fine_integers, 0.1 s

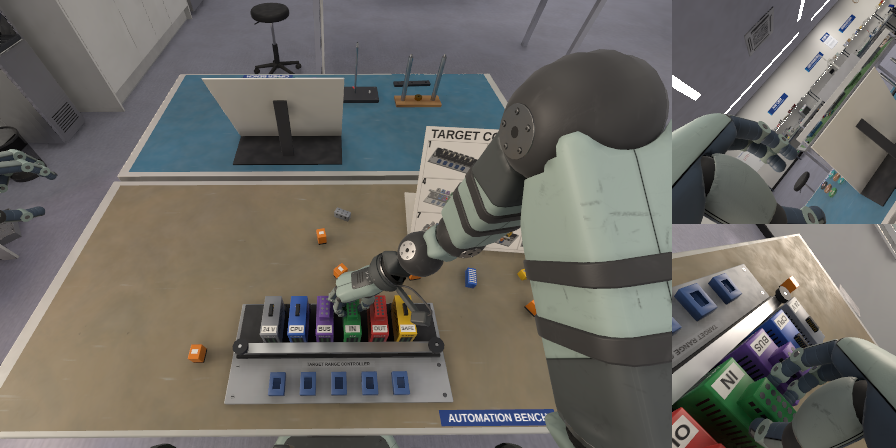R 358 -29 921, -1 2 -100, -2 100 2, 20, tips 13 21 104, 24 54 105, 3 54 104, -8 36 47. L 422 419 1182, 61 -22 -76, -71 27 -65, 41, tips 12 -12 104, 20 -66 105, 5 -66 105, -8 -34 55. Base. Head 0 53. Camera 128 2 1493, 61 0 -80, 0 -100 0
35756,-2929,92068,359,-31318,-381,1958,1297,2141,10399,2368,5362,10461,267,5356,10407,-831,3594,4673,42219,41927,118171,-14949,21589,-7915,4134,1224,-1227,10423,2040,-6601,10506,475,-6640,10466,-838,-3352,5515,0,0,0,-21,9179

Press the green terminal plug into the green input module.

35885,-3627,94513,224,-31395,-364,3451,1297,1441,10399,2168,6262,10462,367,6456,10507,-831,3394,5173,42215,41933,118155,-14943,21617,-7895,4155,1215,-1204,10423,2038,-6613,10506,471,-6645,10462,-835,-3352,5524,2,-9,0,-25,9172
